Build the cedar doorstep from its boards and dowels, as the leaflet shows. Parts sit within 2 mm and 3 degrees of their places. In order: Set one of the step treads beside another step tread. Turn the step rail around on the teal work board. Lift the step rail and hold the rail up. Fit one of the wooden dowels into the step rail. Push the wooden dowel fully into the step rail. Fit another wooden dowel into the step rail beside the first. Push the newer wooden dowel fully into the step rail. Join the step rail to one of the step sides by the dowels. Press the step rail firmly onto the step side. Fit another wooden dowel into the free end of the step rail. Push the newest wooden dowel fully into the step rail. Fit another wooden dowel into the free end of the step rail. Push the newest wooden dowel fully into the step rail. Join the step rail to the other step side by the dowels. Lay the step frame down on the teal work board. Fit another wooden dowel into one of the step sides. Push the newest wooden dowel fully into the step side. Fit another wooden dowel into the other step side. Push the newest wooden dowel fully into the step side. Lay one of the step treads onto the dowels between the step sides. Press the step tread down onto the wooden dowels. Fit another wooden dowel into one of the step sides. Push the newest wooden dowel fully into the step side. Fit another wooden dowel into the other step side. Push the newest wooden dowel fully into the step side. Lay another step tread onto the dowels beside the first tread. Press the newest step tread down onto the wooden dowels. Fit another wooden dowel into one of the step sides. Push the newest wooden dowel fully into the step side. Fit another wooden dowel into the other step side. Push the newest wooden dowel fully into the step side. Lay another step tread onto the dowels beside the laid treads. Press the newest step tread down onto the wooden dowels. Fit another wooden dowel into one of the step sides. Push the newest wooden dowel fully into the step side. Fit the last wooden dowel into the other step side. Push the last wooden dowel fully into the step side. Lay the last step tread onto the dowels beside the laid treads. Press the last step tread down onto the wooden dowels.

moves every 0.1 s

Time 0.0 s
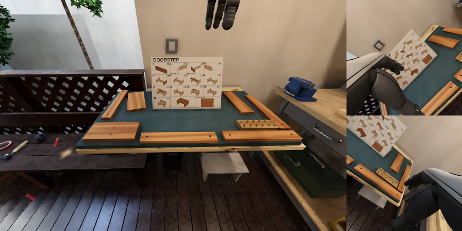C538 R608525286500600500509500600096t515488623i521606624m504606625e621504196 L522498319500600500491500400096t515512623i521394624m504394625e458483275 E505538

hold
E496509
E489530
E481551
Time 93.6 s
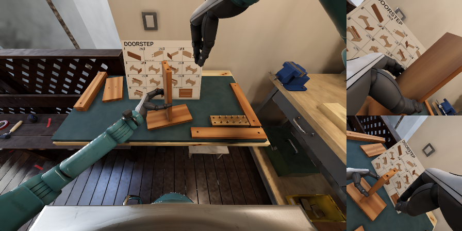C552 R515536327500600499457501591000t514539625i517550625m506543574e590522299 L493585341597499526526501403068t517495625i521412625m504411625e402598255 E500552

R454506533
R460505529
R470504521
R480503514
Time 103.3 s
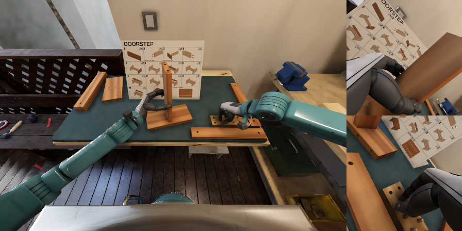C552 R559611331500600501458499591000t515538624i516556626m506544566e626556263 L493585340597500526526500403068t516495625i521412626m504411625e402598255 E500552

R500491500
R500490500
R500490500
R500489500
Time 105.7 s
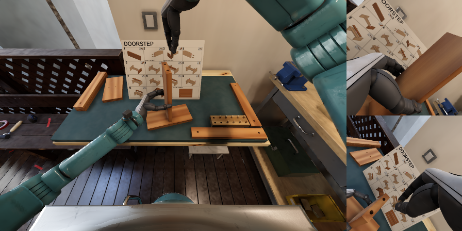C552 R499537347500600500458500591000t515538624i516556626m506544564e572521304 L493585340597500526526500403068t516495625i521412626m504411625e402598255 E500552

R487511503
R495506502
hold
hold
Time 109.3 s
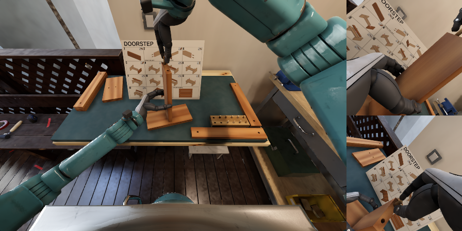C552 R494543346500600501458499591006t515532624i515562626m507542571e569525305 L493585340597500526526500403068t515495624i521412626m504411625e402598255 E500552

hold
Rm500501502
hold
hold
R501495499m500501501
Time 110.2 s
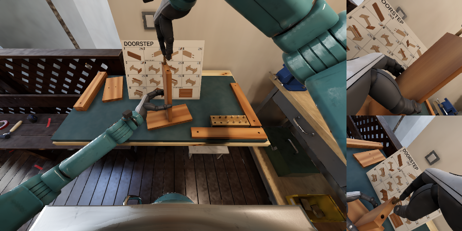C552 R495539343500600501458499591007t515532624i515562626m507544574e570523304 L493585340597500526526500403068t515495624i521412626m504411625e402598255 E500552

R504507494
R501511497
R500514499i500499499
R501516499i500498499
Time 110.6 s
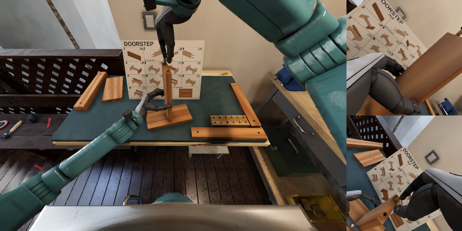C552 R496541342499600502458497591008t515532624i515564625m507544574e571525304 L493585340597500526526500403068t515495624i521412626m504411625e402598255 E500552

R501518499
R501521499i500497500
R501523499
R501524499e502509501
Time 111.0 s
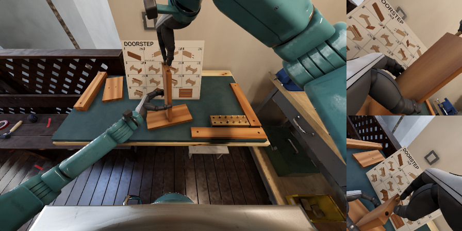C551 R496543342498600504458495591008t515532624i515564625m507544574e572526305 L493585341597500526526500403068t515495624i521412626m504411625e402598256 E500552

R501526499i500496500e501509501
R501526498e501509501
hold
Ri500497500
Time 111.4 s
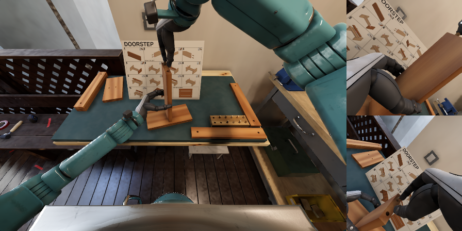C551 R495544343497600505459494591007t515532624i515563625m507544574e573527305 L493586341597500526526500403068t515495624i521412626m504411625e402598256 E500552

hold
hold
R501514498i500497501
R502503498
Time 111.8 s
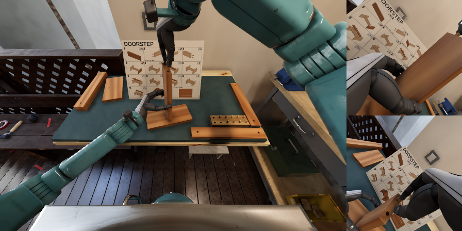C551 R496544342498600504459495591007t515532624i515563625m507544574e573526305 L493585341597500526526500403068t515495624i521412626m504411625e402598256 E500552

R503492498
R507483498i501496499
R517482498 Lt506454490i498530495m501516498
R530490498i500501500
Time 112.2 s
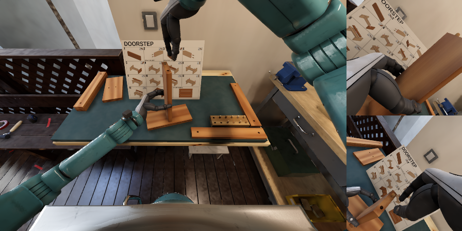C552 R501538341500600501458499591005t515532624i516559625m507544574e574523304 L493585340597500526526500403068t516495625i520412625m504411625e402598255 E500552

R543497497i499503500
R553499496
R559499496e548508483
R561500496i500501500e549507478
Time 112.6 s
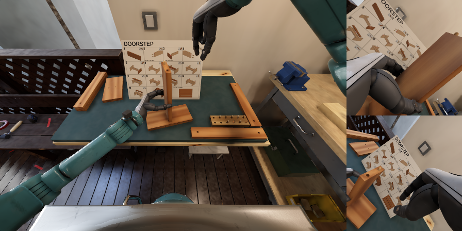C552 R524538340500600501458499591007t515532624i515562625m507544574e592526299 L493585340597500526526500403068t516495625i520412625m504412625e402598255 E500552

R561501496
R559503495
R552510496
R542519497499500499500
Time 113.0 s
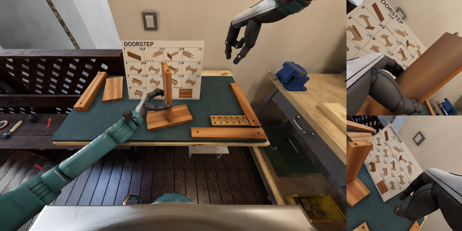C552 R548541338500600501458499591007t515532624i515562625m507544574e610531287 L493585340597500526526500403068t516495625i520412625m504412625e402598255 E500552

R529533498
R519546499
R512555500
R508559500 Lt503454490
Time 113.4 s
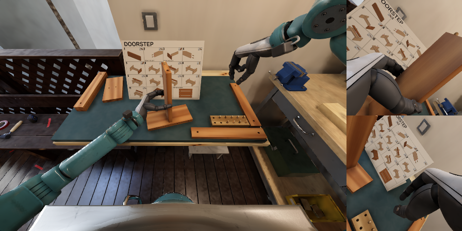C552 R555558337500600500458500591007t515532624i515562625m507544574e619541278 L493585340597500526526500403068t516495625i520412625m504412625e402598255 E500552

R506561499e513521480
R505561499e510519482
R505561499e507519484
R505560500
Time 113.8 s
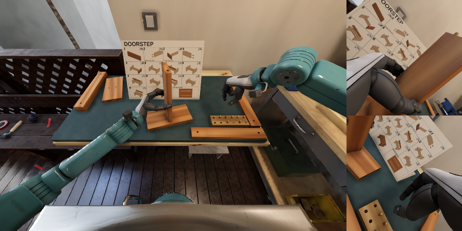C552 R558588337500600500458500591007t515532624i515562625m507544574e624550270 L493585340597500526526500403068t516495625i520412625m504412625e402598255 E500552

R505554500
R505547499
R504535499
R502523500
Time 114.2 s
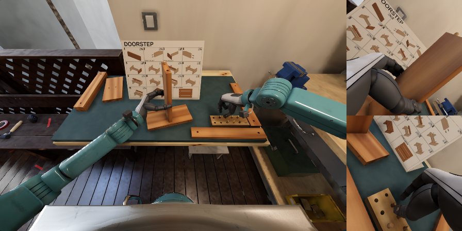C552 R560606337500600500458500591007t515532624i515562625m507544574e624557266 L493585340597500526526500403068t516495625i520412625m504412625e402598255 E500552

R501511500
R500503500
hold
R500500500
Lt502454490i501529496
hold
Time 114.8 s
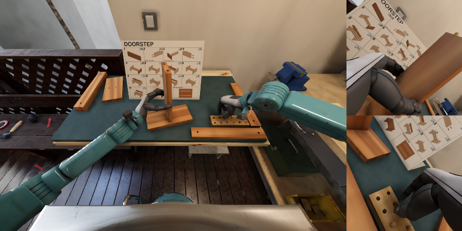C552 R560608337500600500458500591007t515532624i515562625m507544574e624558266 L493586340597500526526500403068t516495625i520412625m504412625e402598255 E500552

hold
hold
R499504502500499501500
R498507504
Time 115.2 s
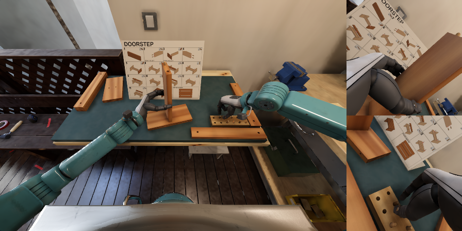C552 R560608337500600500458500591007t515532624i515562625m507544574e624558266 L493586340597500526526500403068t515495624i521412625m504411625e402598255 E500552

R498509503
R499508501
R500505500
R500502500
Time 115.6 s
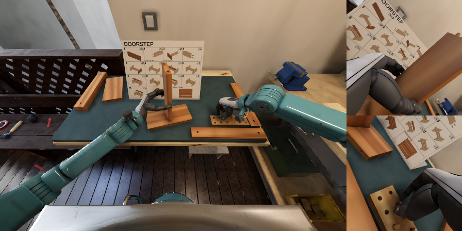C552 R559611338500600500457500590007t515532624i515562625m507544574e623560266 L493586340597500526526500403068t515495624i521412625m504411625e402598255 E500552

hold
Rt500503500i500498500
Rt500505500i500495500
Rt500505500 Lt505455490m500516498
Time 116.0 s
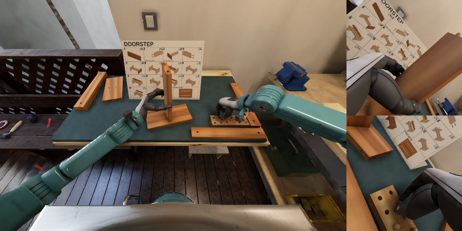C552 R559611338500600500457500590002t515535624i516559626m507544574e623560266 L493586340597500526526500403068t515495624i521412625m504411625e402598255 E500552

Rt500505500i501495500
Rt500505500i501495500
Rt500501500i500497500
Rt501504498i501496498m500500499
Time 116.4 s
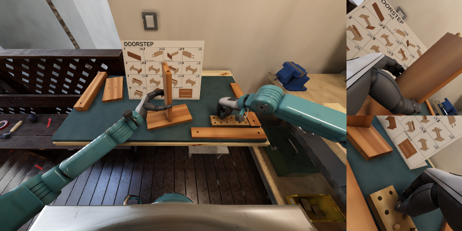C552 R559611338499600500457500590000t515537625i516557626m507544574e623560266 L493586340597500526526500403068t515495624i521412625m504411625e402598255 E500552

Rt501507497i501493497m500500497
hold
Rt501508498i501493498m500500497
Rm500500497
